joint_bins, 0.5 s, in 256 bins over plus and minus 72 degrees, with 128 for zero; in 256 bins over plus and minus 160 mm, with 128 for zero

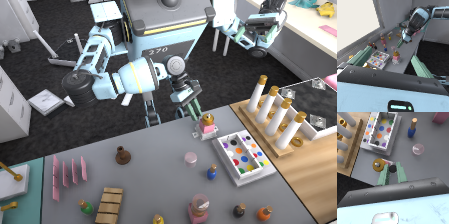R joints 118 31 -85 123 -124 80 67, 506 -36 137, 52 26 -82, 45 -89 0, 20. L joints 49 48 29 144 -76 76 -22, 376 236 325, 52 -82 -27, -84 -42 -34, 110. Torso joints 333. Base. Camera 951 -308 737, -62 22 -75, 35 94 -2

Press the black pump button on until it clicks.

132 119 130 128 133 130 128 20 128 128 128 128 128 128 128 255 128 128 128 128
